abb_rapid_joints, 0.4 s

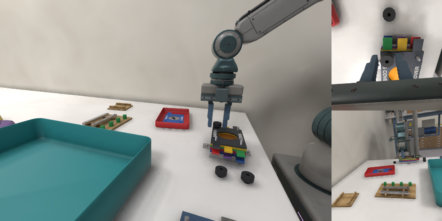R joints -12 -1 -6 126 0 55 92, 395 34 61, -1 0 -100, -100 -6 1, 33. Torso joints 374. Base. Camera 416 521 231, 28 -92 -28, -96 -29 2
MoveAbsJ [-11.9,-1.1,-6.0,126.3,0.0,55.3,92.5], vmax, fine, tool0;
g_MoveTo 32.8;
Set_torso [374.1];
Set_base [0.0,0.0,0.0];

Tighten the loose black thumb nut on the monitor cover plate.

MoveAbsJ [-12.2,-0.9,-6.2,126.1,-0.2,55.5,42.9], vmax, fine, tool0;
